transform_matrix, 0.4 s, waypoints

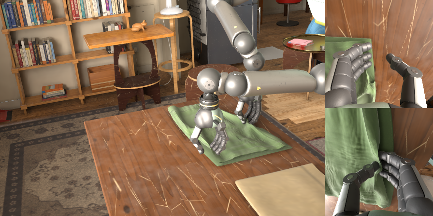R 395 -84 808, 15 3 -99, -97 -20 -15, 0, tips 0 -8 143, 23 6 145, 0 11 146, -23 7 145. L 627 117 846, 4 0 -100, 100 1 4, 30, tips 0 25 145, 23 -23 146, 0 -23 146, -23 -23 147. Base. Camera 1026 1182 1509, -21 -89 -41, -96 27 -8
right matrix: 0.201 -0.968 0.147 0.395 -0.980 -0.199 0.027 -0.084 0.003 -0.150 -0.989 0.808; gripper: 0.000; thumb: 0.000 -0.008 0.143; index: 0.023 0.006 0.145; middle: 0.000 0.011 0.146; ring: -0.023 0.007 0.145
left matrix: -0.014 0.999 0.044 0.627 1.000 0.014 -0.005 0.117 -0.005 0.044 -0.999 0.846; gripper: 0.030; thumb: 0.000 0.025 0.145; index: 0.023 -0.023 0.146; middle: 0.000 -0.023 0.146; ring: -0.023 -0.023 0.147
base: 0.000 0.000 0.000

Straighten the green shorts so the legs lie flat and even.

right matrix: 0.200 -0.910 0.362 0.384 -0.980 -0.187 0.071 -0.086 0.003 -0.369 -0.929 0.810; thumb: 0.000 -0.003 0.141; index: 0.023 0.005 0.145; middle: 0.000 0.006 0.145; ring: -0.023 0.006 0.145
left matrix: -0.014 0.999 0.044 0.627 1.000 0.014 -0.004 0.117 -0.004 0.044 -0.999 0.846
